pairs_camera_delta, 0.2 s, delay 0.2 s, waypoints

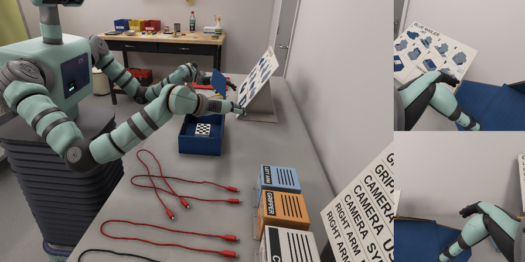R 101 -63 775, 38 15 91, 92 7 -39, 81, tips 12 -11 103, 18 89 104, 4 90 105. L 125 -181 1058, 50 69 -53, -85 26 -46, 81, tips 13 11 103, 18 -88 105, 3 -90 105. Base. Camera 532, 1 -86 -50

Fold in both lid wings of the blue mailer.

R: position x=+8 y=+27 z=+32 rotation rx=+19.0 ry=+2.7 rz=+1.0 thumb thumb_x=+0 thumb_y=+0 thumb_z=+0 index index_x=+0 index_y=+0 index_z=+0 middle middle_x=+0 middle_y=+0 middle_z=+0 | L: position x=+8 y=+10 z=-23 rotation rx=-1.1 ry=+14.9 rz=+8.4 thumb thumb_x=+1 thumb_y=+0 thumb_z=+0 index index_x=+0 index_y=-1 index_z=-1 middle middle_x=+0 middle_y=+0 middle_z=+0 | base forward=-1 left=-1 turn_left=+0.0
